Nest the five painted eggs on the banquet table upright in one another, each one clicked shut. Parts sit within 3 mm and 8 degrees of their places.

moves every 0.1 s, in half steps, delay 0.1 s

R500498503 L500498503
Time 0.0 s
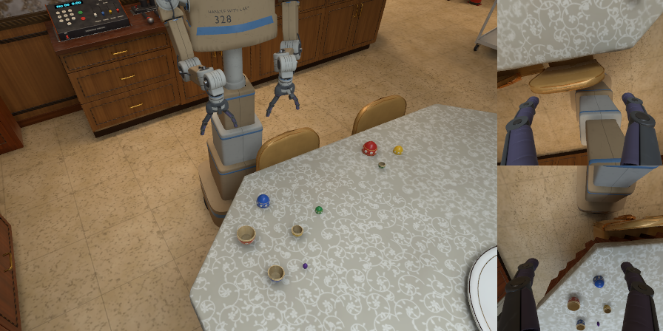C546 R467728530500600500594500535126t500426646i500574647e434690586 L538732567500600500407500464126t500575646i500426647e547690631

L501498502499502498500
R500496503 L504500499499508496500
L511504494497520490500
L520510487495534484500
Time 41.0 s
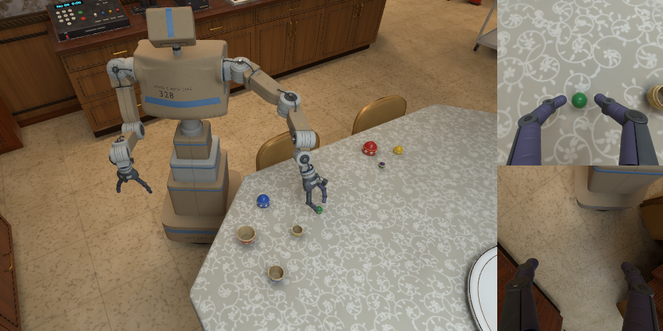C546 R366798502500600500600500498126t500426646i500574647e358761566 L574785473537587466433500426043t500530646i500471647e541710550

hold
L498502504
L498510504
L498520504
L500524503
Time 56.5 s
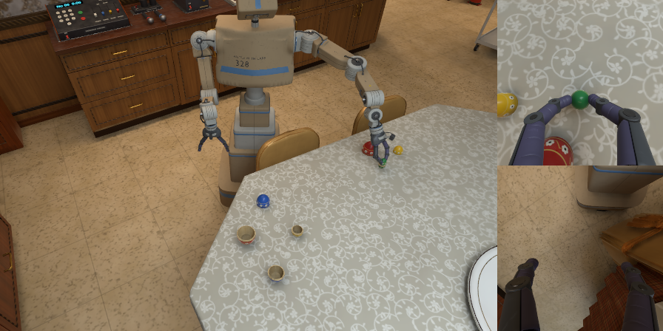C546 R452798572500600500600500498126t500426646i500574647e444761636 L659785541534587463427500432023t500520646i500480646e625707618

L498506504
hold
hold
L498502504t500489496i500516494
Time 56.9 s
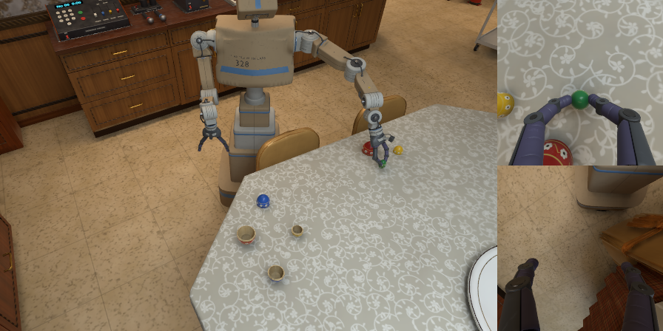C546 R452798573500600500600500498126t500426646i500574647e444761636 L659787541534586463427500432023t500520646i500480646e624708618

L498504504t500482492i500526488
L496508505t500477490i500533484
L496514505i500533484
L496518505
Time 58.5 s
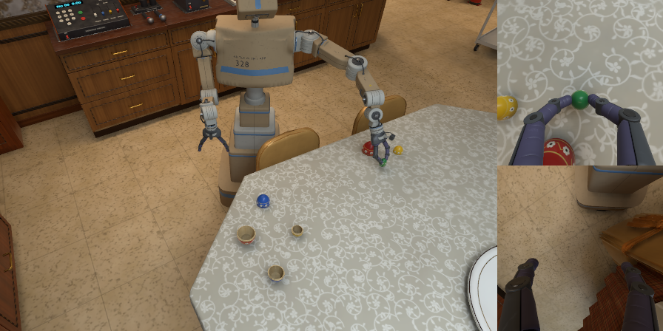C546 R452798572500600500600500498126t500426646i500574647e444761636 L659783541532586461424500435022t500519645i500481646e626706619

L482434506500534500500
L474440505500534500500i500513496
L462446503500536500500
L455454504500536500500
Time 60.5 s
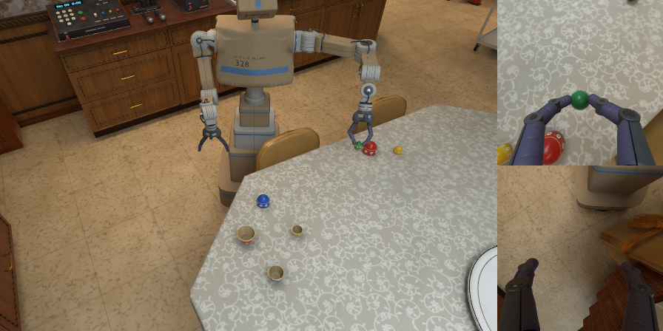C546 R452798572500600500600500498126t500426646i500574647e444761636 L625758542492586450401500516023t500520646i500480646e636692631

B511481496
B517472494
B521463492
B525455491
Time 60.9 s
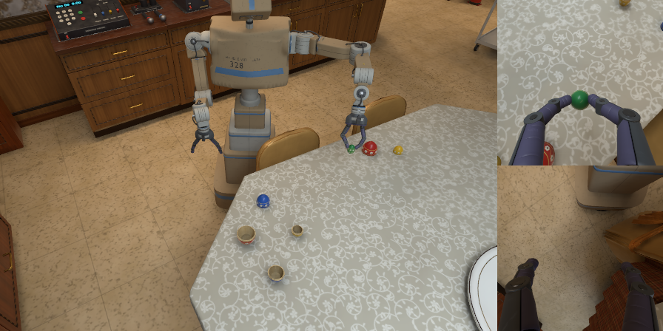C546 R441798568500600500600500496126t500426646i500574647e436760633 L613758535491586450402500517023t500520646i500480646e627692625

B529450490
B531447489
B532445488
B532444488
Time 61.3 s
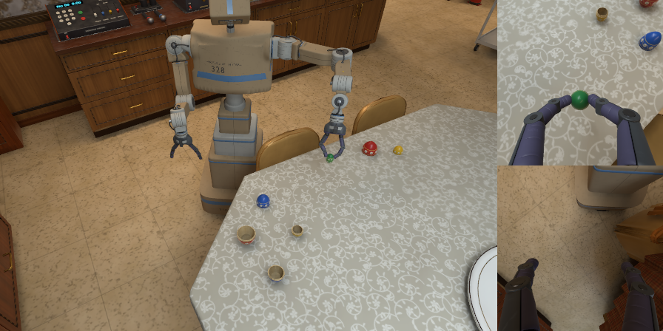C546 R414798558500600500600500493126t500426646i500574647e413760623 L585758519490586451402500520023t500520646i500480646e604692609

B531445488
B530448489
B527454490
B523460492
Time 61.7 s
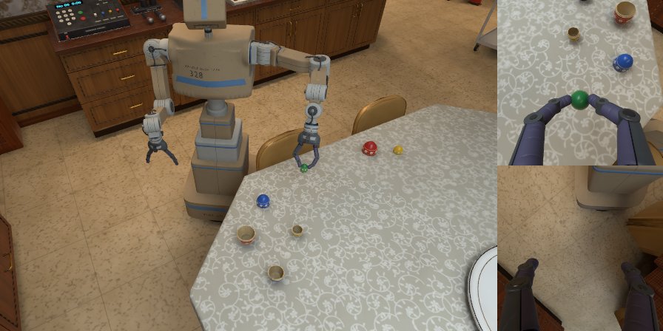C546 R386798548500600500599500490126t500426646i500574647e387761614 L556758504488586451403500524023t500520646i500480646e577692593

B519467493
B513476495
B507487497
B504495499
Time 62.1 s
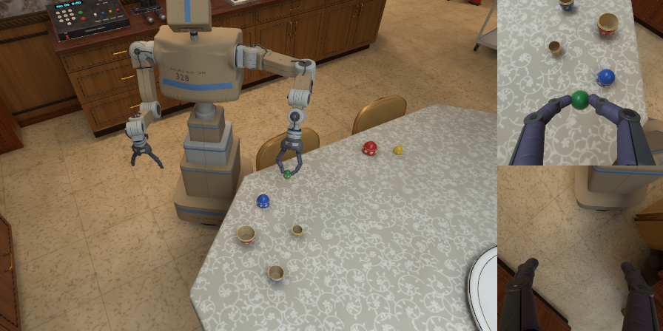C546 R370798544500600500599500488126t500426646i500574647e370761608 L539758496487586451403500526023t500520646i500480646e561692584

B506499500
B512498500
B520495499
B527493498
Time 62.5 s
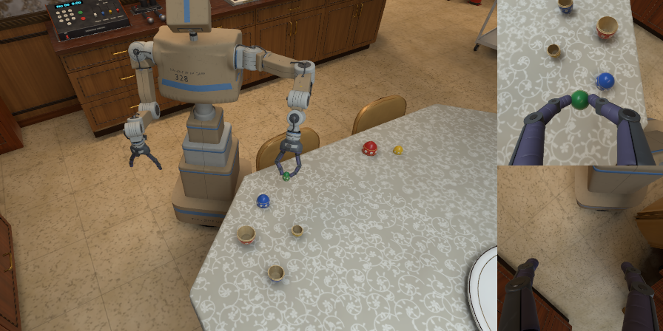C546 R370798540500600500599500488126t500426646i500574647e368760605 L538759492487586451403499526023t500520646i500480646e558692580

B534492498
B537491498
B540490498
B541490497
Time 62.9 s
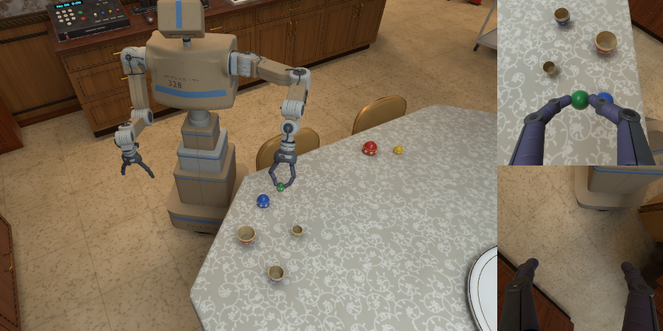C546 R363798526500600500599500487126t500426646i500574647e362760592 L531759476486586452404500526023t500520646i500480646e552692566

B542489497
B542489497
B538491498
B534492498
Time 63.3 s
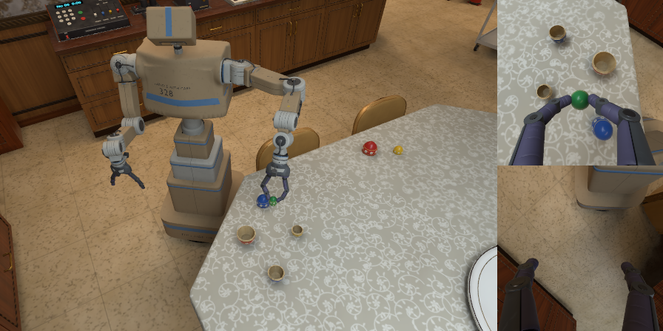C546 R355798509500600500599500486126t500426646i500574647e355760575 L523758458486586452404500527023t500520646i500480646e545692548

B528493498
B521494499
B515496499
hold
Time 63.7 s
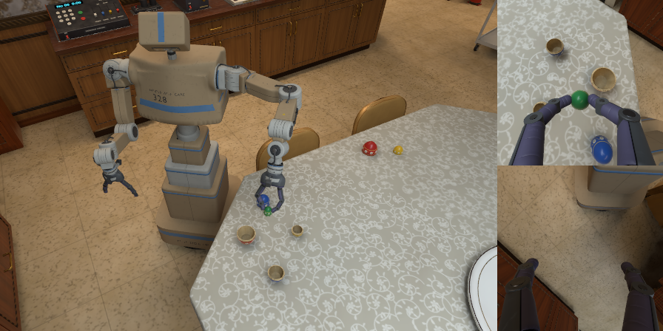C546 R350798498500600500599500486126t500426646i500574647e350761564 L518758447486586452404500528023t500520646i500480646e540692535

hold
hold
hold
hold
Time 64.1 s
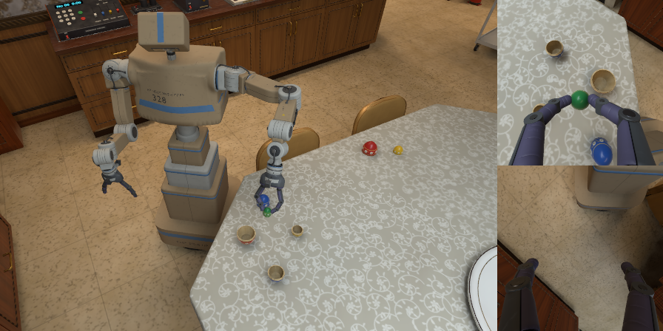C546 R350798498500600500599500486126t500426646i500574647e350761562 L518758447486586451404500528023t500520646i500480646e539692534

hold
hold
hold
L514508505500490500500
L528520507500478500500
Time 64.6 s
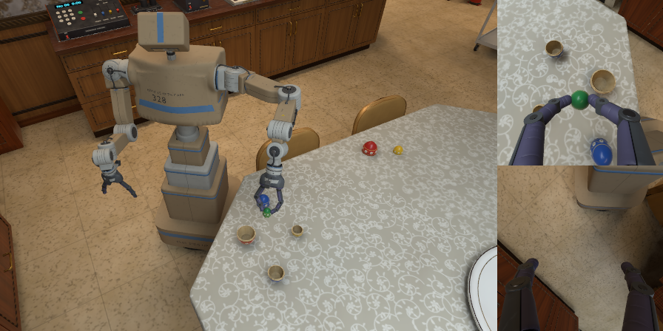C546 R350798498500600500599500486126t500426646i500574647e350761562 L518758446486586452404500528023t500520646i500480646e539692533

L534524509500470500500
L536526511499464498500
L533524508499464498500
L533526508500464500500
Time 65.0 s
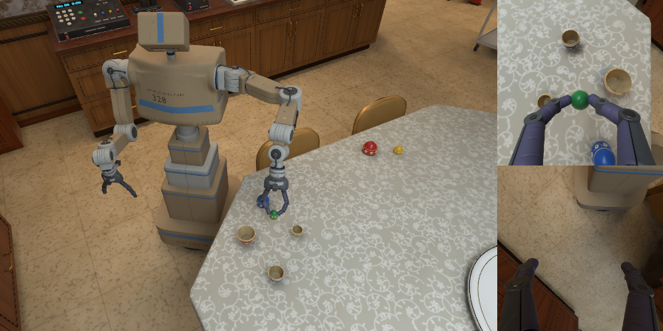C546 R350798498500600500599500486126t500426646i500574647e350761562 L525764447496586450400500507023t500520646i500480646e541694535

L532528506500464500500
L529528506499466498500
L524530505499476498500
L520530503500486500500
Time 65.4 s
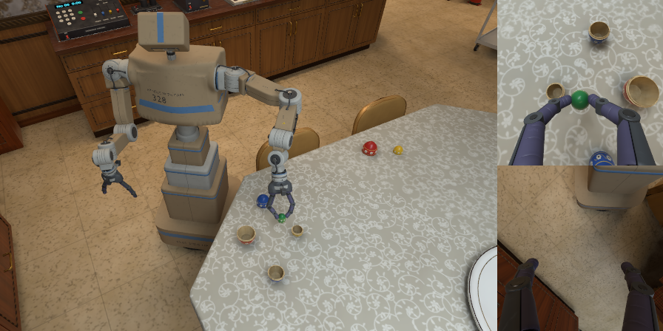C546 R350798498500600500599500486126t500426646i500574647e350760562 L533771448510586451402500480023t500520646i500480646e540697534

L514524502500494500500
L507516502
L501506502
hold
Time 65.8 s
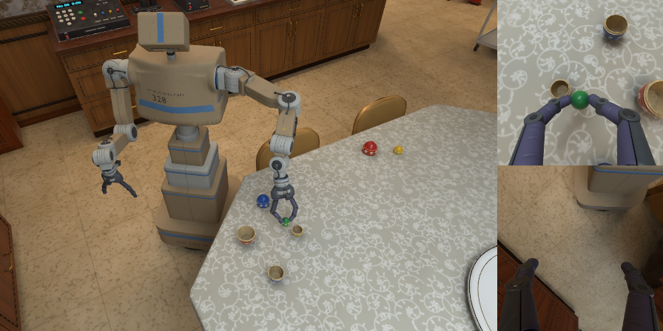C546 R350798498500600500599500486126t500426646i500574647e350761562 L536777448513586451404500474023t500520646i500480646e539700533

hold
hold
L507496500
L520496497
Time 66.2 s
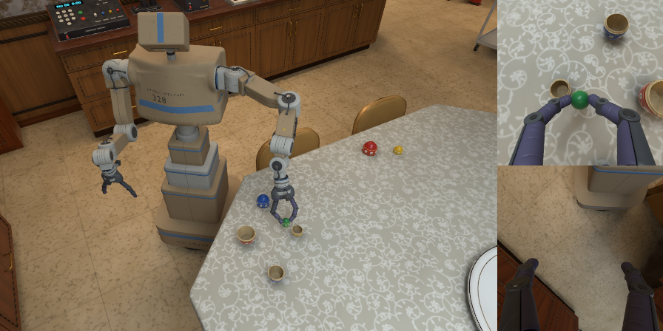C546 R350798498500600500599500486126t500426646i500574647e350761562 L537778448513586451403500474023t500520646i500480646e539700533

L534496495
L541496492
L538500491
L532504493
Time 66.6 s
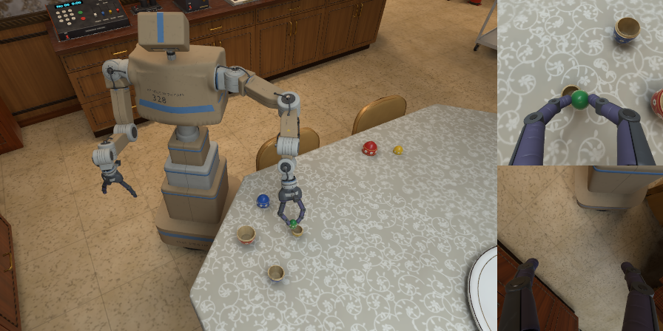C546 R350798498500600500599500486126t500426646i500574647e350761562 L545778446513586451404500474023t500520646i500480646e539700533

L520510497
L508518501
L500522503
L497522502
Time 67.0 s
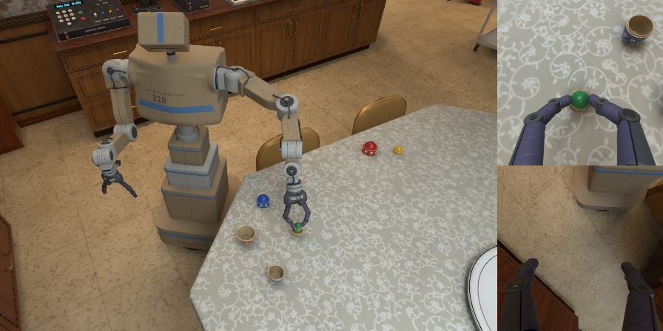C546 R350798498500600500599500486126t500426646i500574647e350761562 L549782445513586451403500474023t500520646i500480646e538702532

L497516502
L498510504
hold
hold
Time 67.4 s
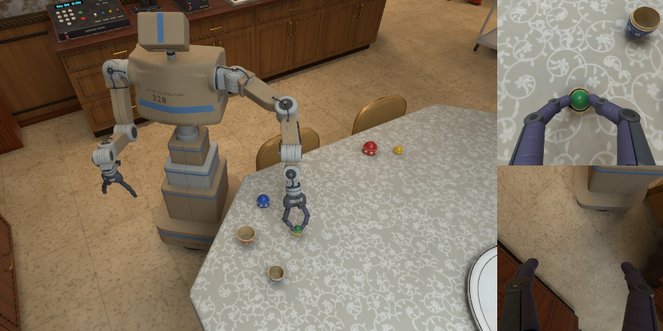C546 R350798498500600500599500486126t500426646i500574647e350761562 L548786445513586451403500474023t500520646i500480646e537704531

hold
L498496504500498500500t500496499i500507498
L497496502500496500500t500501500i500501500
L497496502500494500500t500502500i500498500
Lt500503500i500497500
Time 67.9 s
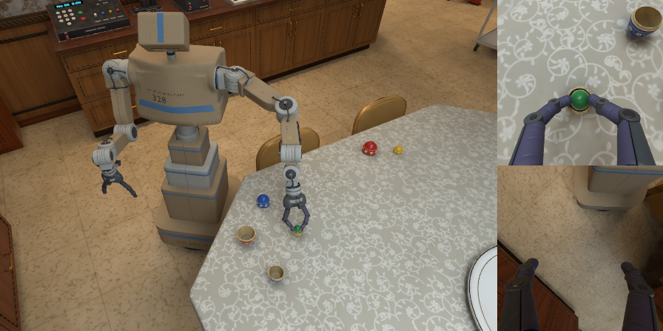C546 R350798498500600500599500486126t500426646i500574647e350761562 L548786445514586451404500472024t500521646i500480647e537704531

L500490503500498500500
L500484503i500498500
L498480501
L497480502i500499500
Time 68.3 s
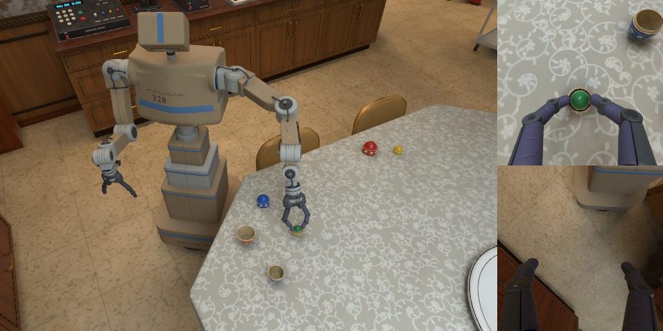C546 R350798498500600500599500486126t500426646i500574647e350761562 L549785445515586452405500470029t500523646i500477647e537704531

Lt500501500
hold
hold
L498476504500494500500t500512500i500488500
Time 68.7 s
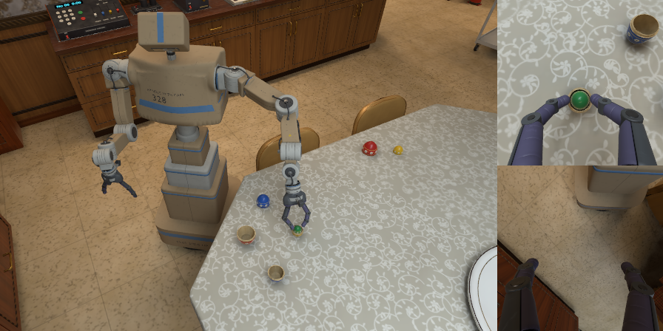C546 R350798498500600500599500486126t500426646i500574647e350761562 L549783445515586452405500470031t500524646i500477647e537703531

L500454507500488500500t500513500i500487500
L504440515500480500500
L509436526502472499500
L519442538502468499500
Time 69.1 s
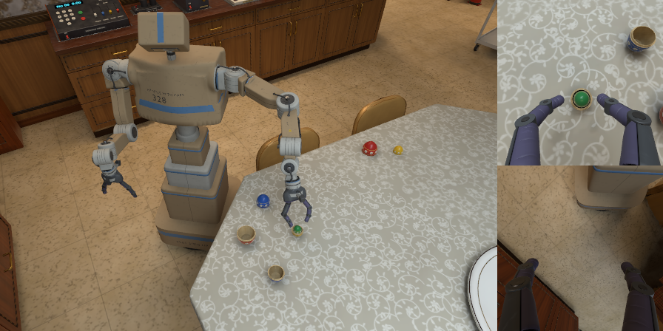C546 R350798498500600500599500486126t500426646i500574647e350761562 L549775446519586453407500462053t500536646i500466647e538699532

L526454548500466500500
L531466554500468500500
L530472557502470499500
L526482548502478499500
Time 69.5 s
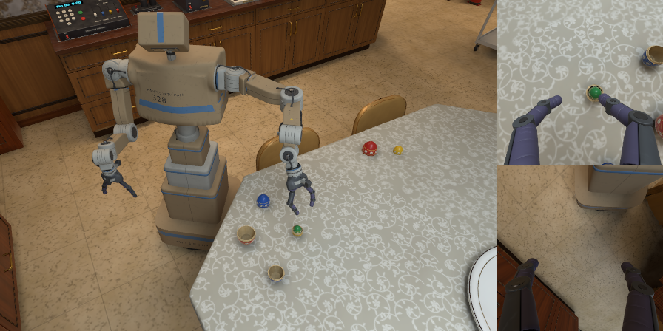C546 R350798498500600500599500486126t500426646i500574647e350761562 L555765456529586459419499441057t500537646i500464647e542696537

L519490538502486499500
L508494521
L500494507500498500500
hold
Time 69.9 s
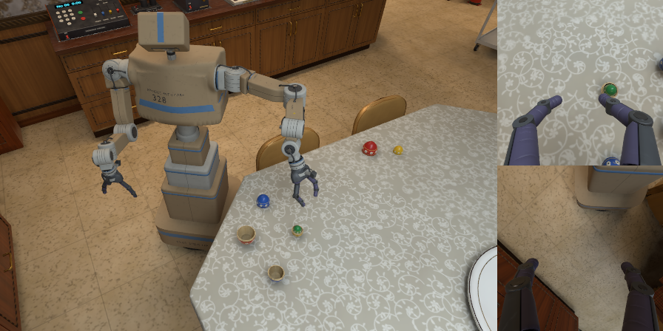C546 R350798498500600500599500486126t500426646i500574647e350760562 L560763464534586463427500432057t500537646i500464647e545695541

L498496501
hold
B493502500
B480505501
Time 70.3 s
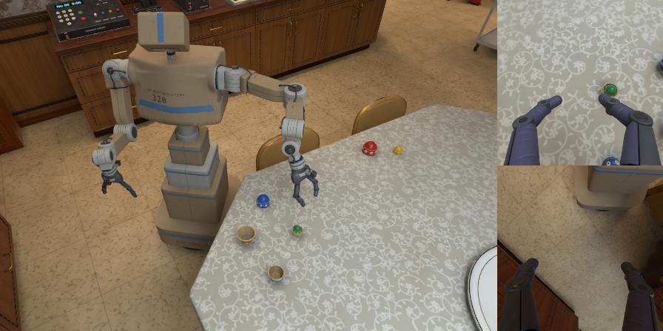C546 R350798498500600500599500486126t500426646i500574647e350760562 L560763464534587463427500432057t500537646i500464647e545695541

B467509501
B456512502
B448514502
B444515502
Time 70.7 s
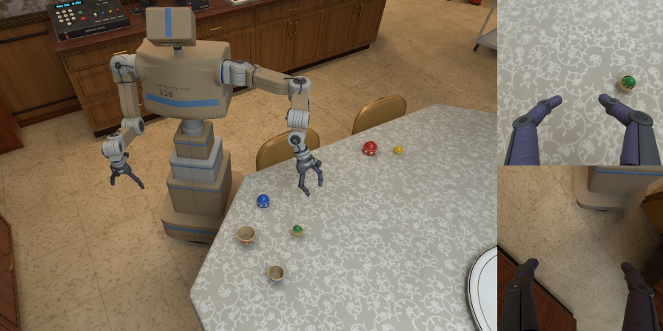C546 R357798513500600500599500486126t500426646i500574647e355761575 L567763480534586463427500431057t500537646i500464647e551695555

B442516503
B446515503
B452513502
B462510502
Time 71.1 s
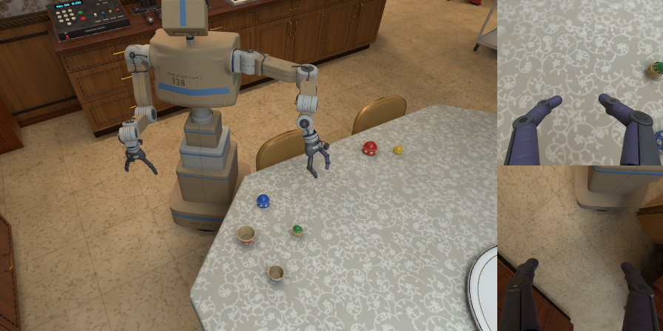C546 R368798536500600500599500487126t500426646i500574647e365761597 L578763504535586464428500431057t500537646i500464647e561695578

B476507501
B489504500
B496504501
B495509503
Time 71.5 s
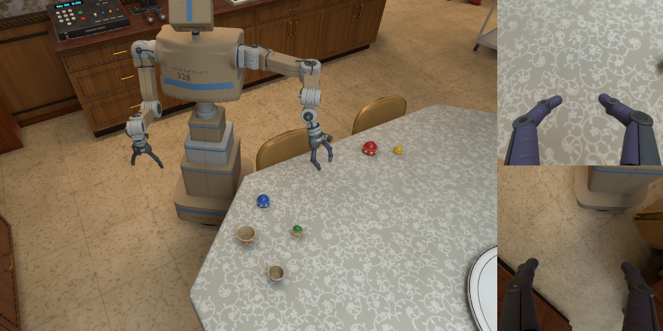C546 R371798544500600500599500487126t500426646i500574647e370760608 L582763513535586464428500431057t500537646i500464647e566695589

B490517505
B486525506
B482531508
B478538509
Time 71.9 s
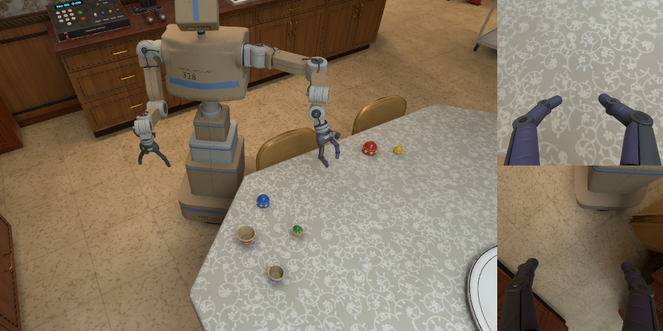C546 R382798547500600500599500489126t500426646i500574647e378761610 L593763519536586464429500430057t500537646i500464647e574695595

B476541510
B474544512
B472547513
B471549513
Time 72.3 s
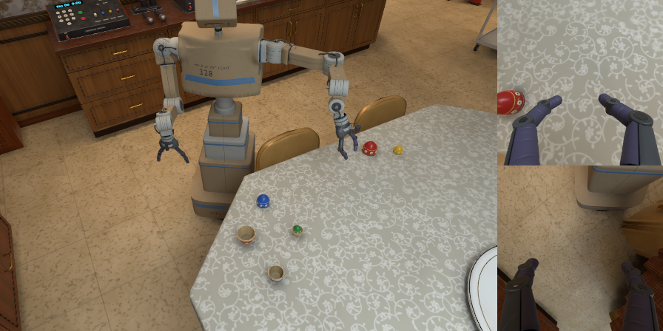C546 R405798553500600500600500492126t500426646i500574647e398761617 L617763533537587466431500427057t500537646i500464647e595695607

B471548512
B472547512
B474544511
B477539510
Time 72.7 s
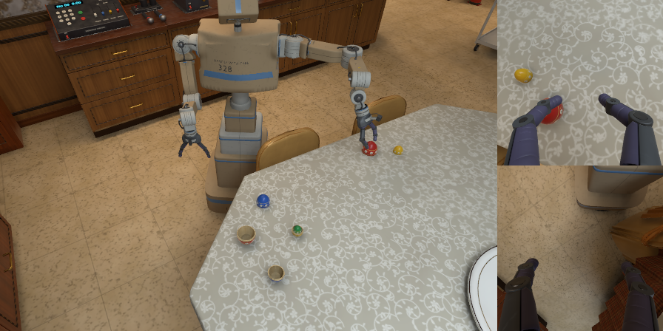C546 R431798562500600500600500496126t500426646i500574647e422761625 L644763549538587467434500425057t500537646i500464647e618695623

B480535509
B484528507
B487521506
B492514504
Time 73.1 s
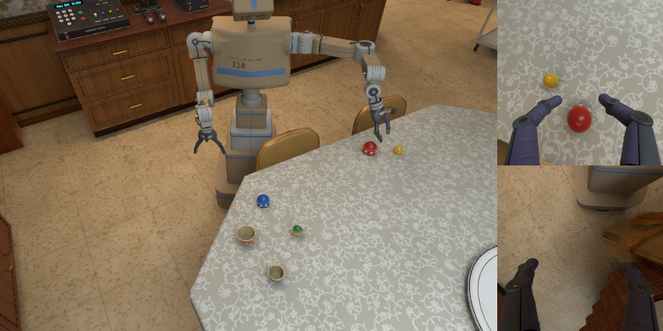C546 R448798569500600500600500498126t500426646i500574647e439760632 L661763561538587468436500423057t500537646i500464647e635695635

B496506502
hold
hold
hold
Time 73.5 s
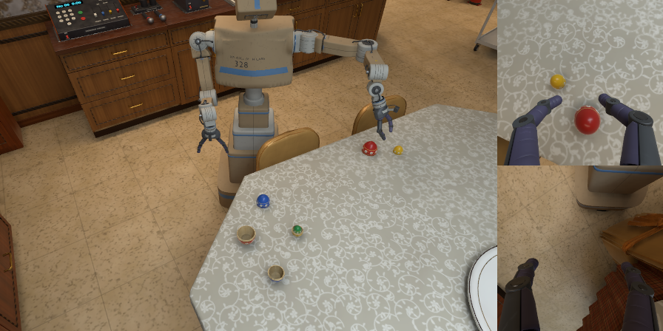C546 R451798570500600500600500499126t500426646i500574647e442760634 L663763563539586468436500423057t500537646i500464647e639695638

hold
hold
hold
hold
L515506506
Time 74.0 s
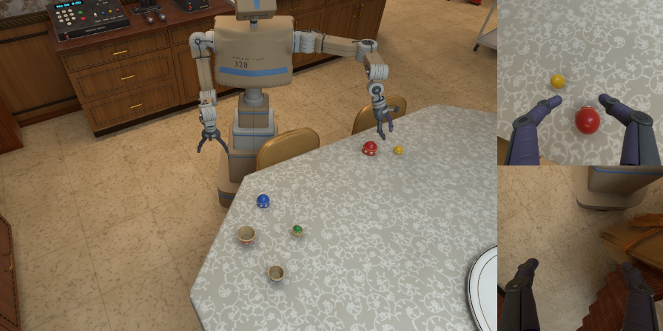C546 R451798570500600500600500499126t500426646i500574647e443760634 L664763563539587468436500423057t500537646i500464647e639695638

L534520509500502500500
L550530513500504500500
L557536512500504500500
L557536512500504500500
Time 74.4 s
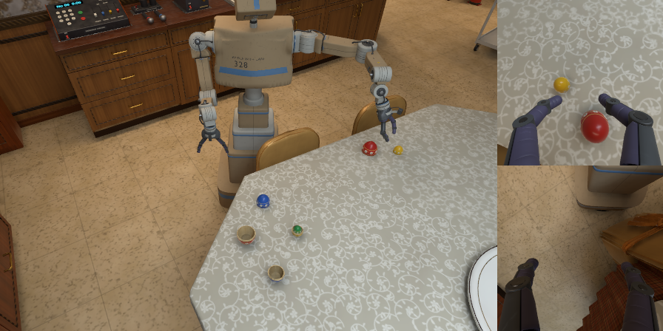C546 R451798570500600500600500499126t500426646i500574647e443760634 L671768565538587468435500424057t500537646i500464647e640697640

L554534512497504500500
L546532511497504500500
L536528511499504498500
L523526508
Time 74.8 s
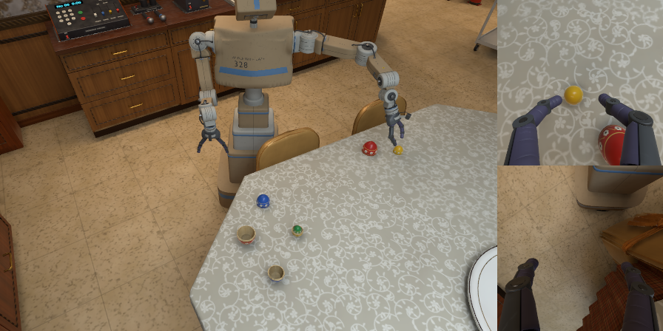C546 R451798570500600500600500499126t500426646i500574647e442760634 L683776567537587467433500426057t500537646i500464647e640700640

L514526505
L504520502
L500512503
L496506505
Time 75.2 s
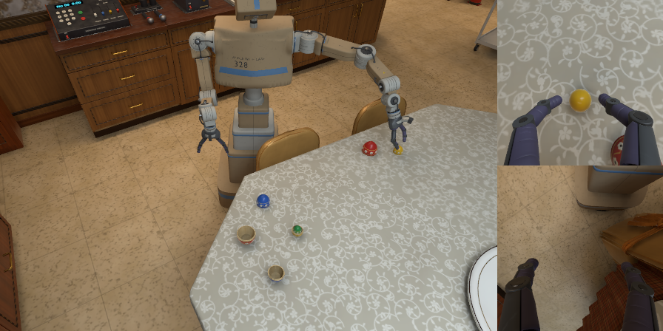C546 R451798570500600500600500499126t500426646i500574647e442760634 L687782567537587466432500426057t500537646i500464647e639703638

hold
hold
hold
L498502501
L497512502
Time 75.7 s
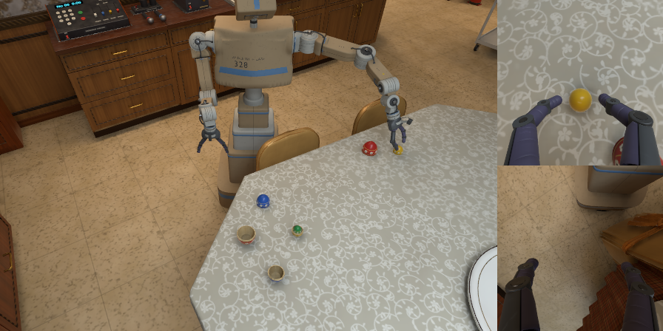C546 R451798570500600500600500499126t500426646i500574647e442760634 L687784568537586466433500426057t500537646i500464647e639703639

L497520502
L497524502
L496522505
L498514504
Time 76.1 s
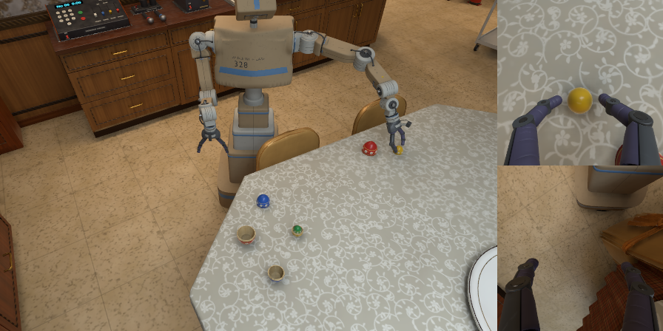C546 R451798570500600500600500499126t500426646i500574647e442760634 L687789567537587466432500426057t500537646i500464647e638706637

L498504504
L497498502
hold
hold
Lt500495500i500505500
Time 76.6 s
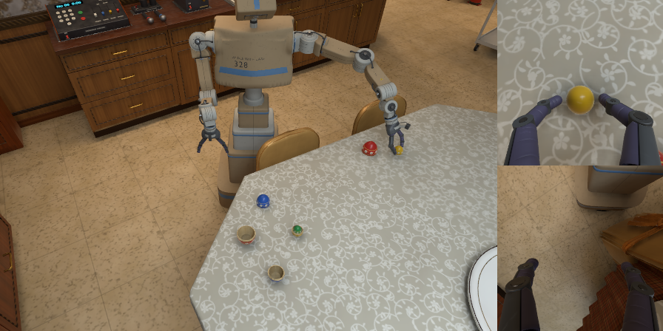C546 R451798570500600500600500499126t500426646i500574647e442760634 L687791568537586466433500426057t500537646i500464647e638707637

L497496502
Lt500495500i500505500
Lt500495500i500505500
Lt500495500i500505500
